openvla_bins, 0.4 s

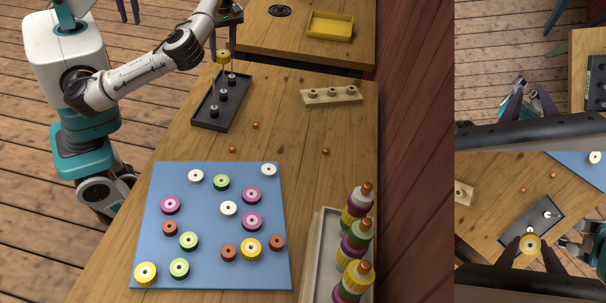R -15 -330 1217, 0 68 73, -93 26 -24, 54. L -361 -494 1321, 1 68 74, 97 16 -16, 40. Base. Camera 870, 0 -68 -73

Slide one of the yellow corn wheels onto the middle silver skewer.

128 159 161 128 128 128 97 128 128 128 128 128 128 80 128 128 128
